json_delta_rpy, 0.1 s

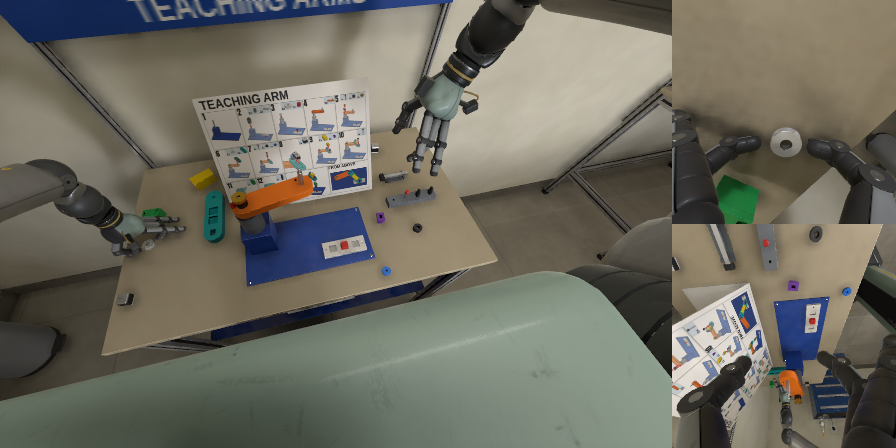R 514 -268 1114, 1 41 -91, -100 1 0, 75, tips 0 -47 145, 23 103 129, 0 46 147, -23 100 132. L 555 479 820, 1 0 -100, -50 87 0, 46, tips 0 32 129, 23 -101 131, 0 -31 130, -23 -101 131. Base. Camera 120 -15 1487, 49 -11 -86, -22 -98 0

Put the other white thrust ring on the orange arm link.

{"right": {"position": {"x": 0.0, "y": -0.4, "z": -0.1}}, "left": {"grip": 0.29, "thumb": {"thumb_x": 0.0, "thumb_y": -2.9, "thumb_z": -0.1}, "middle": {"middle_x": 0.0, "middle_y": 3.1, "middle_z": -0.1}}}
